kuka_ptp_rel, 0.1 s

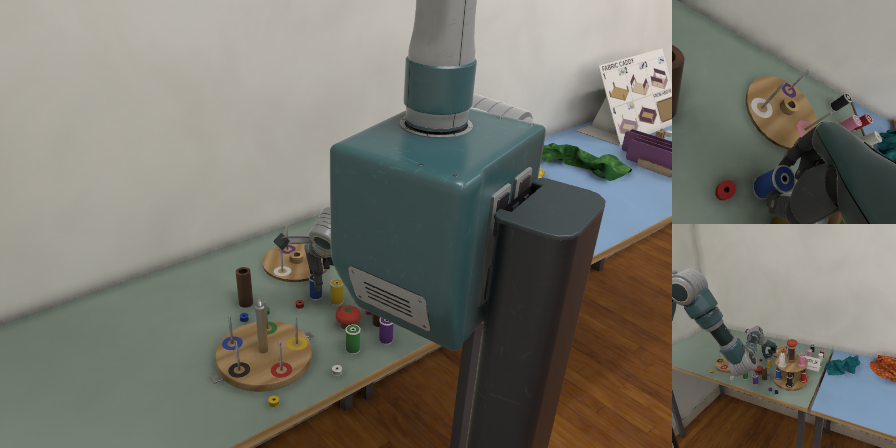R joints 6 25 -10 88 -3 -65 52, 522 -327 48, -1 0 -100, 79 -62 0, 14, tips 15 26 124, 15 66 126, 6 44 74, -10 40 66, -21 39 59. Torso joints 868. Base. Camera -274 576 885, 55 -67 -50, -78 -63 -1

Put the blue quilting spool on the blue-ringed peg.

GRIP(0.0)
SET_little({little_x 0.1, little_y 0.0, little_z -1.3})
